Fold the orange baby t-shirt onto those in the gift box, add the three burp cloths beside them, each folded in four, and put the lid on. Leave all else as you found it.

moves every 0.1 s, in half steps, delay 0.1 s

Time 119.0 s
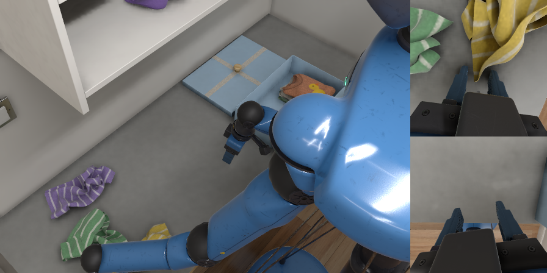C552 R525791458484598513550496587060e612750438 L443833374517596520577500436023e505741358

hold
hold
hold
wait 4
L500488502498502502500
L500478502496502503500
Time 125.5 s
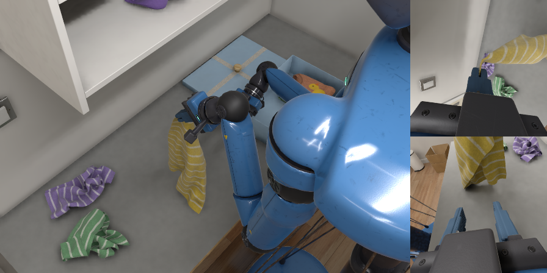C552 R523793486443547432423500564051e598746460 L486730445445569547553572455002e539749369

hold
hold
hold
hold
R500498498 L500498500502504500500
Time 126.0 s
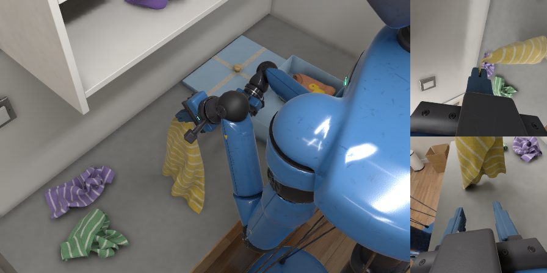C552 R523793486443547432423500564051e599746460 L486730445445569546553572455002e539749369

R499498496 L498498502502510502500
R499498496 L496498503502514502500
R501496496498500502500 L497498505504518501500
R501494494 L499498504504522501500
R501496494 L499496504504524501500
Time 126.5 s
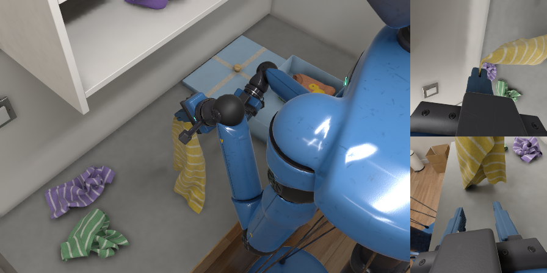C552 R523792485443546432423500564051e599747460 L486730446451568555546574451002e539749366

R499496494 L497496505506526501500
R499496494498500500500 L497496505506526501500
R499494494 L497496507506526501500
R501494494 L499498506504526501500
R501496494498500502500 L499498504504528501500
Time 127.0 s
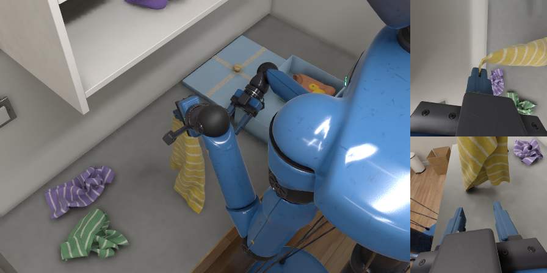C552 R523791484443545432423500564051e600747458 L485729448465564568533576445002e538750364

R501496494 L499496504506528501500
R499496494 L499496504506526501500
R499494494 L498498502504526501500
R501494494498500500500 L498498502504528501500
R501496494 L499498504504528501500
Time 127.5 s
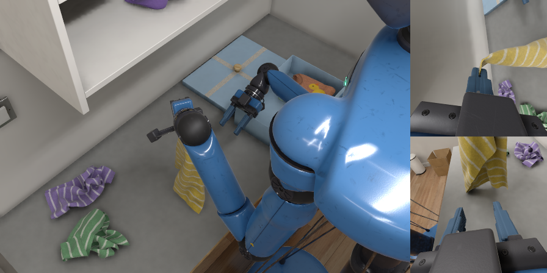C552 R523790482442544431424500564051e600747457 L485729449484561578517579442002e534749364

R499496496 L499496504506526501500
R499496496498500502500 L498496502506526501500
R501496494 L498498502504526501500
R501496494 L498496502504528501500
R499494494 L500496502504528501500
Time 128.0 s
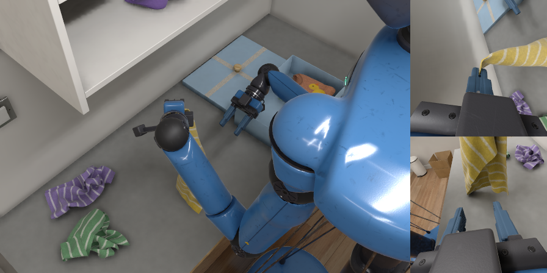C552 R523789481442543431424500564051e601748456 L484728450502557582503582443002e530749366

R499494494 L498498500504526501500
R501496494498500502500 L498498500504526501500
R501496494 L500496500506526501500
R501496494 L500498502506526501500
R499494494498500500500 L498498500504524501500
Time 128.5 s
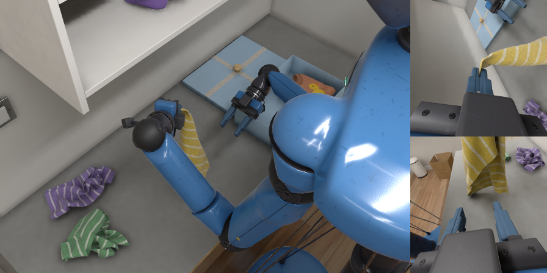C552 R523788479441542431424500564051e602748455 L484727450524553582487585449002e521746369

R499496496 L498498500504522499500
R501496496 L500498500504520499500
L500498500502516502500
R500498498 L500496500502512502500
R500498498 L500498500
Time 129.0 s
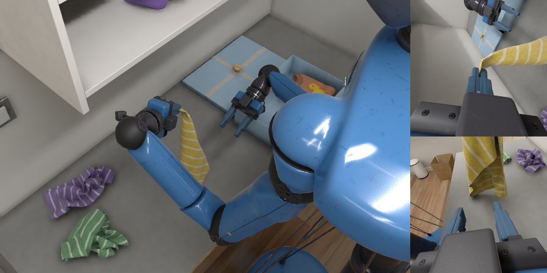C552 R523787478441541430424500564051e602748454 L483727451539550577477586455002e516744372

L500500500500502500500
hold
hold
hold
hold
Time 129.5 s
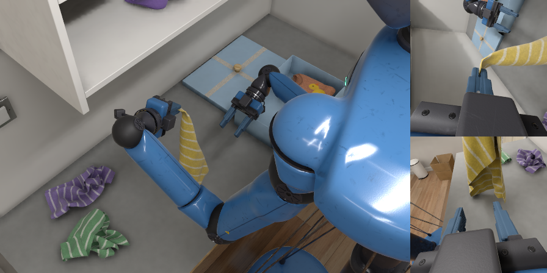C552 R523787478441541430424500564051e602748454 L483727451540550577477587456002e515744372

hold
hold
hold
hold
R494506501500502500494
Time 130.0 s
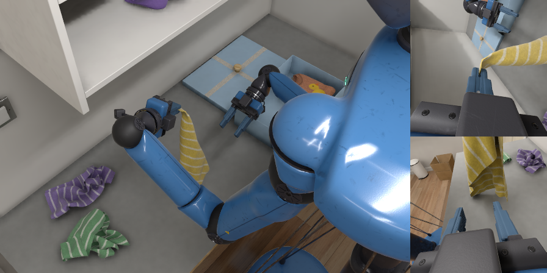C552 R523787478441541430424500564051e602748454 L483727451540550577477587456002e515744372

R488516502500506500500
R482526503502508498500
R478532502504510497500
R474536503504514497500
R474540503503516495500 L500498498
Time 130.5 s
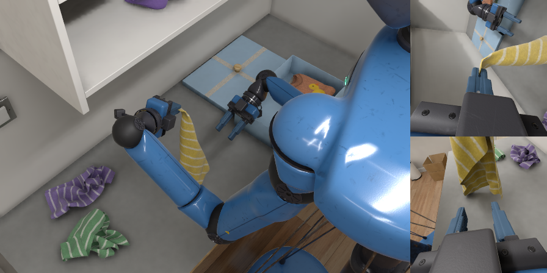C552 R518793478437543435428500570045e601748454 L483727451540550577477587456002e515744372

R472540505503516495500
R470540505504514497500
R470540505504514497500
R472540505504516497500
R474536505506514497500
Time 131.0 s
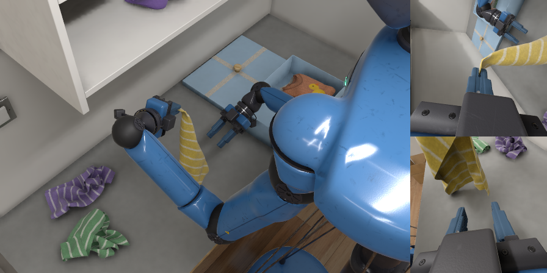C552 R510804480430546445439501579045e599748455 L483727450540550577477587456002e515744372

R476532504503512495500
R480526504504510497500
R488520502502508498500
R494510501
R498502500502502500500
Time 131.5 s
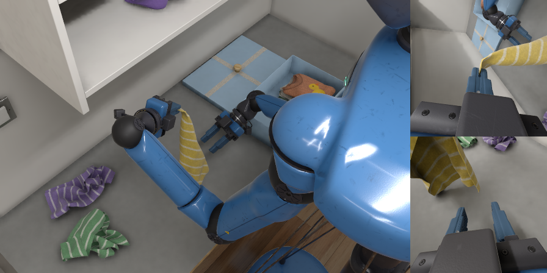C552 R505812481427549453446500584045e597747456 L483727450540550577477587456002e515744372

hold
hold
R495502495
R486504492
R480506489
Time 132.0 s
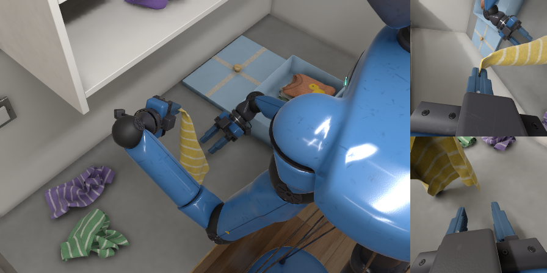C552 R503812480427550454447500585045e596747455 L483727450540550577477587456002e515744372

R475506486
R470508483
R468510481
R468510481
R466510482
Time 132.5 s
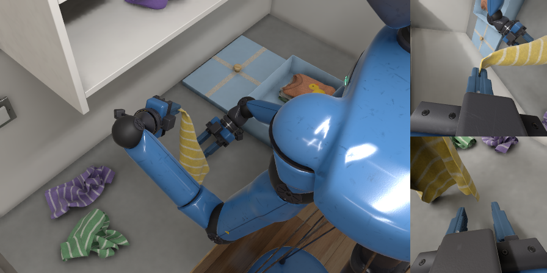C552 R496815476427550454447500585045e592746457 L483727450540550577477587456002e515744372

R468510481
R468510481
R470510483
R473508485
R479508488
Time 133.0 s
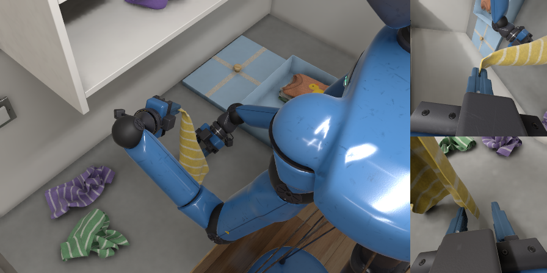C552 R487818471427550454447500585045e584743459 L483727450540550577477587456002e515744372

R486506490
R493502495
hold
hold
R502500500500502500460
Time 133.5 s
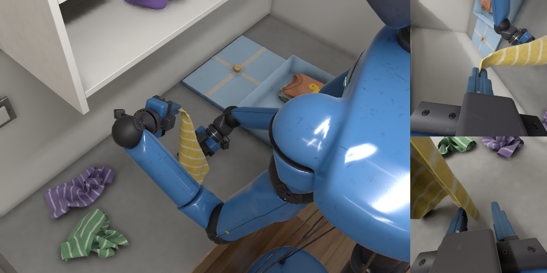C552 R485819469427550454447500585045e581741460 L483727450540550577477587456002e515744372

R500500500500502500460
R500500500500500500460
R500498500500500500460
hold
hold
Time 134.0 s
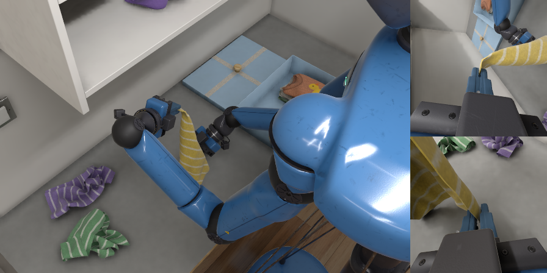C552 R485819469426550455447500585006e581742459 L483727450540550577477587456002e515744372

hold
hold
R500500500
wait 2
R507492505502498498500 L500502498498496500500
R516484509503498493500 L499504494496492503500
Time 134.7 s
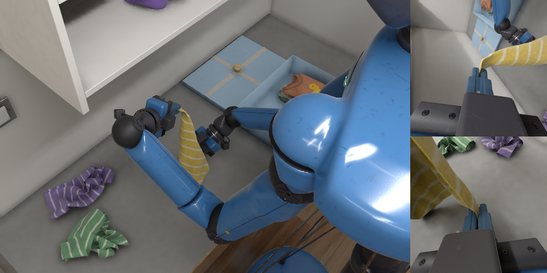C552 R485819469426550454447500585006e582742459 L483727450540550577477587455002e516744372

R525476514506500491500 L501506492494488503500
R530470517508500490500 L500508488492484503500
R534464520510498490500 L497510486491480504500
R537462522512498488500 L495512487491478506500
R537462522512498488500 L495514487491478506500
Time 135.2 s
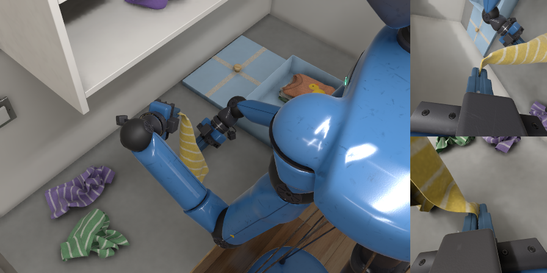C552 R491812473431559457446498584006e591746454 L483729448529556578481583448002e519746370

R537462522510498488500 L497514486489478504500
R536464520510498490500 L497516484488478502500
R536464518512498490500 L497516484488478502500
R538464517512498490500 L499514486488480502500
R536464518512498490500 L501516486488480502500
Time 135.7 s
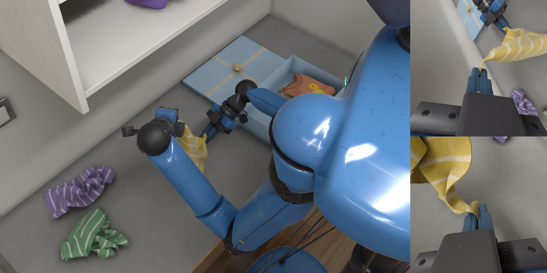C552 R503801480440572465445494583006e600749449 L482734444509565575492576435002e527748366

R535466516512498490500 L501518484488480500500
R533466516512498490500 L501516484488480500500
R533466514513498492500 L501518484487480498500
R535468512513498492500 L503518485487480496500
R535468512513496492500 L503520485485480497500
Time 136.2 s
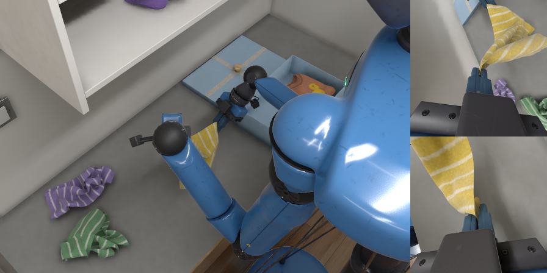C552 R513791484447580473443489581006e604749446 L482739439495573568505568427002e532749364

R533468512513496492500 L503520485485480497500
R533468512513498492500 L505520485487480496500
R535468512513498494500 L505520483489478496500
R534468510513496494500 L505522483489478496500
R534470508515496493500 L505522483489478496500
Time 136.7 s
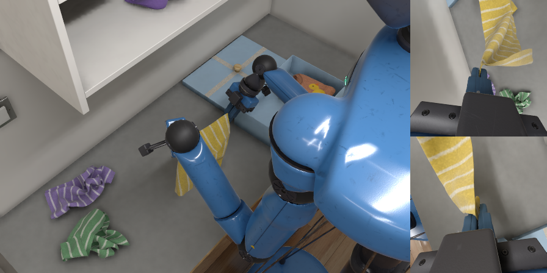C552 R522782488453587483440483578006e606750444 L483744435486581557523558422002e537750362

R532470508515498493500 L505524483489478496500
R532470508513498494500 L507524484489476496500
R534470506513496494500 L507524484489476496500
R534470506515496493500 L507526482489476494500
R534472506515496493500 L509528482489474494500
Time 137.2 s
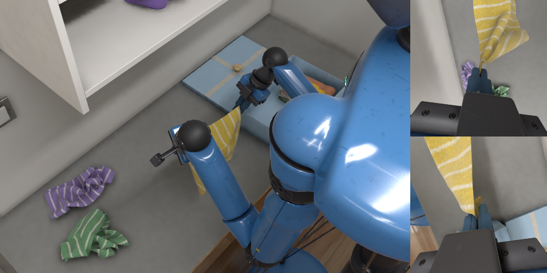C552 R530775489459591492437477574006e609750442 L485750431478587545540550423002e540750360

R533472504515496493500 L509526482491474494500
R533472504515498495500 L509526484491474494500
R531472502515496495500 L509528484491474494500
R529476501513496495500 L511526484491476494500
R525478502511496496500 L510524486491478496500
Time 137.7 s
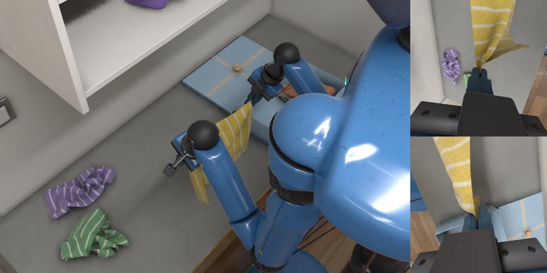C552 R540766491464593506433470567006e612750439 L487759426474592530563539433002e543750357

R520484500509498496500 L508520490493482495500
R516488499508498499500 L504514491495486497500
R508492501 L503508495
L502502498
L500500500500500498500
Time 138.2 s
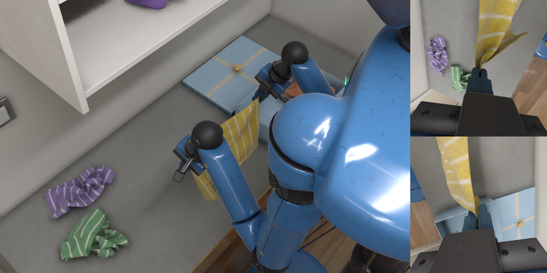C552 R545763491465593511431466564006e614750437 L489763424473594522572535440002e544750356

L500498500
hold
hold
hold
hold
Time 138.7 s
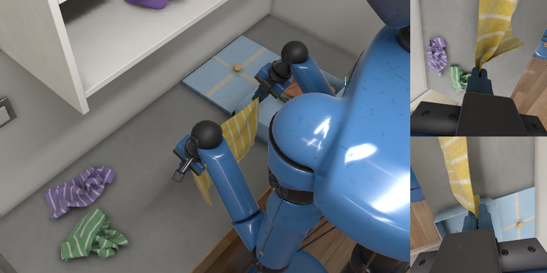C552 R545763491465593511431466564006e614750437 L489763424474594522572534440002e543750356

L500500500
hold
hold
hold
hold
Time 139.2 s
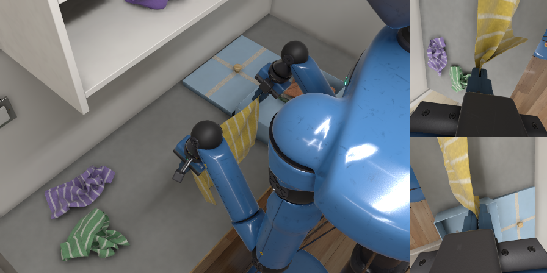C552 R545763491465593511431466564006e614750437 L489763424474594522572534439002e543750356

hold
hold
hold
hold
hold
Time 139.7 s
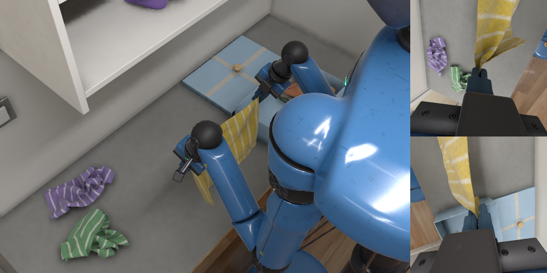C552 R545763491465593511431466564006e614750437 L489763424474594522572534439002e543750356

hold
hold
hold
hold
hold
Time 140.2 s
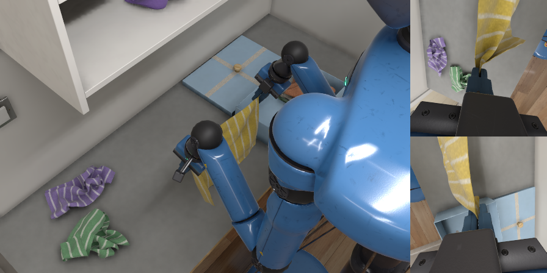C552 R545763491465593511431466564006e614750437 L489763424474594522572534439002e543750356

hold
hold
hold
hold
hold
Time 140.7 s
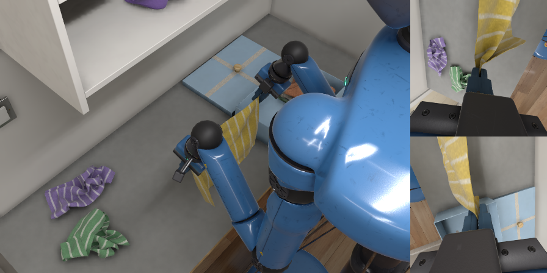C552 R545763491465593511431466564006e614750437 L489763424474594522572534439002e543750356

hold
hold
hold
hold
hold
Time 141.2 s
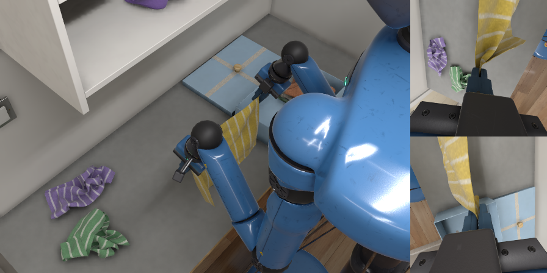C552 R545763491465593511431466564006e614750437 L489763424474594522572534439002e543750356

hold
R502500502 L497500496
R504500501 L495500495
R505500503 L495500493
R505500503502500500500 L495498493
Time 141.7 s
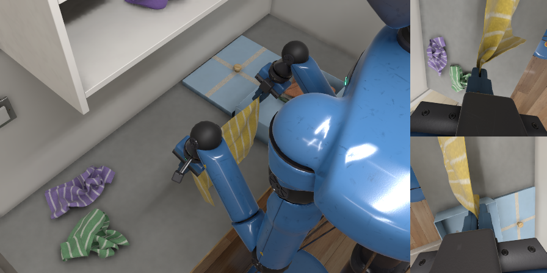C552 R545763491465593511431466564006e614750437 L488763423474594522572534439002e543750356

R505500503 L495498493
R505500503 L495500493
R505500503 L495500493
R505500503 L495500495500500502500
L497500496
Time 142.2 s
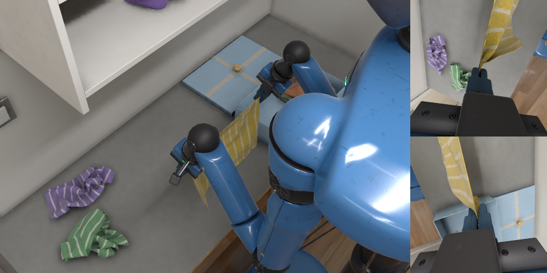C552 R546763492465593512431466564006e614750437 L487763421474594522572534439002e544750355

R500500500 L500498500500500500500
R500498498
L500500500
hold
hold
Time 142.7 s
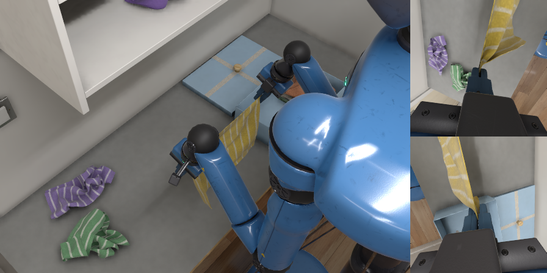C552 R546763492465593512431466564006e614750437 L487763421474594523572535439002e544750355

hold
hold
hold
R502502500502502498500 L501502496496498503500
R506502497505502495500 L505502495493496505500
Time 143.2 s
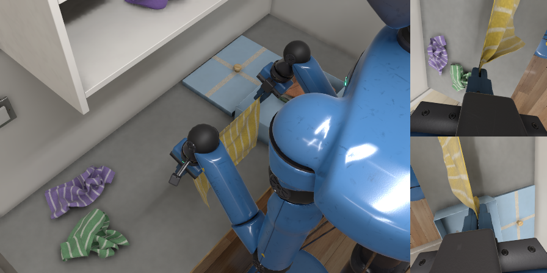C552 R546763492466593512431466564006e614750436 L487763421474594522572534439002e544750355

R507504495509502492500 L507504493491494508500
R509506494511504492500 L507504493490494510500
R511508492510504490500 L508504490488494510500
R511508492512504490500 L510504490486492511500
R513508492512504488500 L510506490484492513500
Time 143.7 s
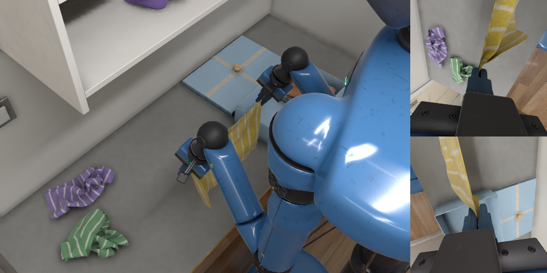C552 R548764491473594520430466563006e617750435 L488764419466593513572535440002e545750354

R513506492512504488500 L510506490484494513500
R511506492512504490500 L510506490486494511500
R511508492514504489500 L510506490486492511500
R510508490514504487500 L510504490486492511500
R511506492512504490500 L511504492486494511500
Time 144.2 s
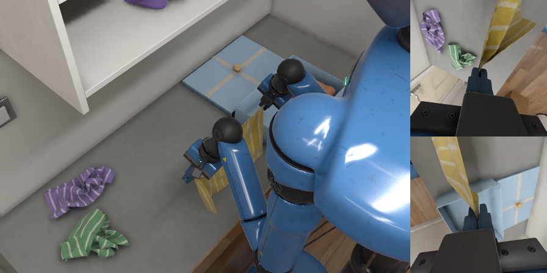C552 R552767488485593535429466561006e622750433 L492766417454589496572534440002e545750353

R511506492510504490500 L509506492488494510500
R509506494510504490500 L507504493490494510500
R507504495509502492500 L505504495493496505500
R505502495505502495500
R504500497504502497500
